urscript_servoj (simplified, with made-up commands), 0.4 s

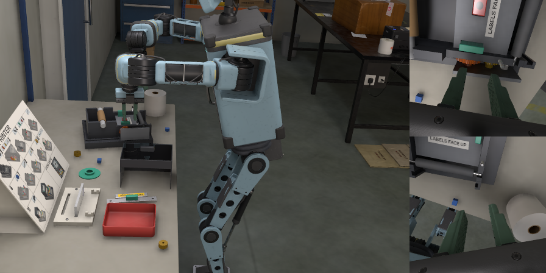R joints 102 42 -88 117 96 -93 40, 377 -163 199, -14 -1 -99, 57 -82 -8, 32. L joints 108 14 -108 98 92 -73 1, 421 15 126, 0 0 -100, -99 -13 0, 32. Torso joints 489. Base. Camera 283 1873 959, -9 -89 -44, -100 6 7
right: servoj([1.7831, 0.7282, -1.5436, 2.0348, 1.6781, -1.6266, 0.6951])
right: rq_move(181)
left: servoj([1.8862, 0.2420, -1.8767, 1.7116, 1.5981, -1.2713, 0.0129])
left: rq_move(181)
set_torso([0.489])
set_base([0.000, 0.000, 0.0000])

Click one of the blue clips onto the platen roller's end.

right: servoj([1.6807, 0.6659, -1.6257, 2.1851, 1.6382, -1.5378, 1.3915])
left: servoj([1.8851, 0.4284, -1.8887, 1.6419, 1.6173, -1.2773, -0.3293])
set_base([0.000, 0.000, -0.0002])
